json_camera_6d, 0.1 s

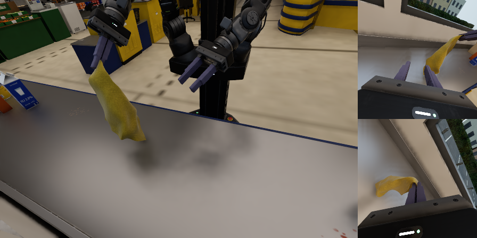R -247 -162 495, -30 95 -6, -63 -25 -74, 2. L 29 -111 510, -69 73 -1, -61 -57 55, 45. Camera 1329, -10 -74 -67
{"right": {"position": [-0.247, -0.162, 0.495], "rotation": [0.717, 0.180, -0.673, -0.629, -0.248, -0.736], "gripper": 0.002}, "left": {"position": [0.029, -0.111, 0.510], "rotation": [-0.396, -0.388, -0.832, -0.611, -0.566, 0.554], "gripper": 0.045}}

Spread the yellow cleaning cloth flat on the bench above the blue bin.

{"right": {"position": [-0.260, -0.171, 0.488], "rotation": [0.762, 0.239, -0.602, -0.563, -0.215, -0.798], "gripper": 0.000}, "left": {"position": [0.021, -0.108, 0.518], "rotation": [-0.426, -0.474, -0.771, -0.547, -0.544, 0.636], "gripper": 0.045}}
